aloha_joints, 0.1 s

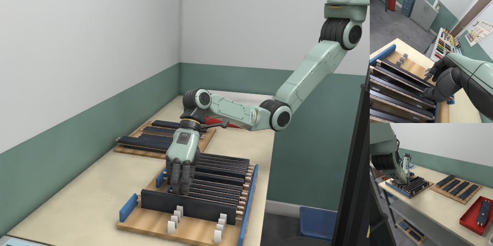R joints -40 41 72 23 -81 -36, 566 531 931, 1 3 -100, 20 98 3, 31, tips 19 30 148, 31 80 150, 8 80 150, -14 51 72. Torso joints 631. Base. Camera 416 1432 1443, 16 -93 -33, -98 -18 2
[-0.695, 0.712, 1.249, 0.404, -1.418, -0.625, 0.27, 0.019, 0.030, 0.148, 0.031, 0.080, 0.150, 0.008, 0.080, 0.150, -0.014, 0.051, 0.072, 0.631, 0.000, 0.000, 0.000]

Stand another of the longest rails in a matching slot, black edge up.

[-0.665, 0.647, 1.389, 0.297, -1.428, -0.415, 0.45, 0.019, 0.018, 0.149, 0.031, 0.092, 0.150, 0.008, 0.092, 0.150, -0.014, 0.050, 0.078, 0.631, 0.000, 0.000, 0.000]
